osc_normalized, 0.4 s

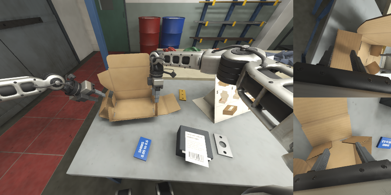R 514 -115 94, -23 4 -97, -97 0 23, 71. L 544 194 101, 37 -46 -80, 0 -87 50, 46. Base. Head -8 44. Camera 120 -11 476, 71 -10 -69, -14 -99 0

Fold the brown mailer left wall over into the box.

[0.085, 0.000, -0.052, -0.005, -0.389, -0.001, 0.15, 0.000, 0.000, 0.000, 0.000, 0.000, 0.000, 0.17, 0.000, 0.000, 0.000, 0.000, 0.000]
